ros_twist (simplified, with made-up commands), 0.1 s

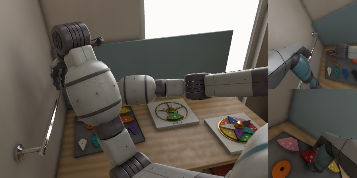R 887 -168 25, 1 -2 -100, 79 -62 2, 33, tips 22 21 153, 22 94 154, 8 54 90. L 723 70 361, 0 0 -100, -100 0 0, 119, tips 21 14 152, 30 -130 154, 6 -130 154. Base. Camera 104 377 723, 60 -63 -50, -74 -67 -5

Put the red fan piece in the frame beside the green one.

right_twist: {linear: {x: -0.001, y: 0.000, z: 0.067}, angular: {x: 0.00, y: 0.00, z: 0.00}}
right_gripper: {position: 0.018}
right_thumb: {thumb_x: 0.000, thumb_y: 0.000, thumb_z: 0.000}
right_index: {index_x: -0.005, index_y: -0.016, index_z: 0.004}
right_middle: {middle_x: 0.000, middle_y: 0.006, middle_z: -0.023}
left_twist: {linear: {x: 0.000, y: 0.000, z: 0.000}, angular: {x: 0.00, y: 0.00, z: 0.00}}
left_gripper: {position: 0.119}
left_thumb: {thumb_x: 0.000, thumb_y: 0.000, thumb_z: 0.000}
left_index: {index_x: 0.000, index_y: 0.000, index_z: 0.000}
left_middle: {middle_x: 0.000, middle_y: 0.000, middle_z: 0.000}
cmd_vel: {linear: {x: 0.000, y: 0.000}, angular: {z: 0.00}}
